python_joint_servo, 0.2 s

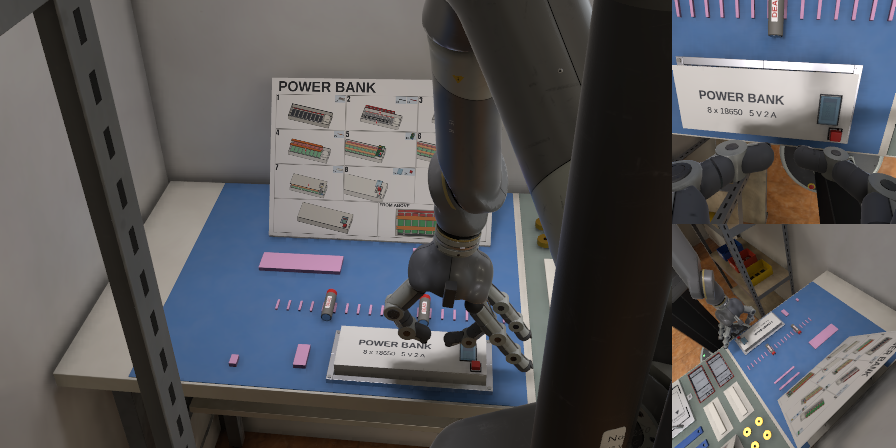R joints -27 30 -27 132 41 30 63, 459 44 82, 5 11 -99, -38 -92 -12, 18, tips 0 -22 158, 30 124 157, 0 19 160, -30 122 159. Torso joints 819. Base. Camera -308 340 860, 80 -17 -57, -24 -97 -5
arm.servo_j([-0.463, 0.517, -0.467, 2.311, 0.719, 0.518, 1.097])
arm.gripper.move(0.018)
arm.move_thumb(0.000, -0.022, 0.158)
arm.move_index(0.030, 0.124, 0.157)
arm.move_middle(0.000, 0.019, 0.160)
arm.move_ring(-0.030, 0.122, 0.159)
torso.move(0.819)
base.move(0.000, 0.000, 0.000)

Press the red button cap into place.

arm.servo_j([-0.457, 0.523, -0.460, 2.310, 0.729, 0.511, 1.090])
arm.gripper.move(0.058)
arm.move_thumb(0.000, -0.043, 0.169)
arm.move_middle(0.000, 0.045, 0.174)
arm.move_ring(-0.030, 0.125, 0.157)
